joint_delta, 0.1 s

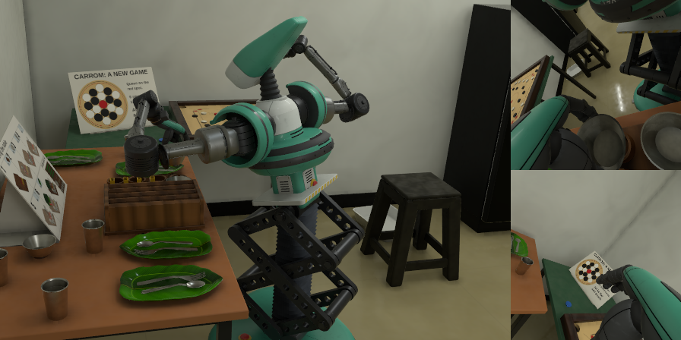R joints 136 116 -63 139 104 -72 20, 366 -335 355, 46 8 -88, 87 15 47, 96, tips 15 -12 123, 21 106 124, 4 106 125, -13 107 122, -28 104 102. L joints 93 60 -67 119 120 -83 -56, 398 124 134, 2 1 -100, 42 91 2, 77, tips 15 3 125, 23 -90 126, 6 -88 125, -10 -42 56, -22 -42 51. Torso joints 137. Base. Camera -770 1625 816, 46 -81 -36, -86 -50 4

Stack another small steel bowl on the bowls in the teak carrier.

R500500500500500500500500t500500500i500500500 L474570527543568417364485t500485502i499503501m500510499r500501501l500500500 B500500500
